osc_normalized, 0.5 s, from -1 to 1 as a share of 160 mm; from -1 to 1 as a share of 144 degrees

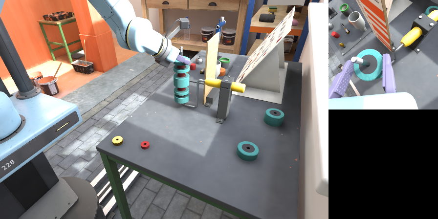R 501 426 193, 45 68 -58, 84 -55 0, 54. Camera 759 -153 452, -42 70 -58, 87 48 -5

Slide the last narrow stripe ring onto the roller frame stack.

[0.000, 0.001, -0.038, 0.000, 0.000, 0.000, -0.24]
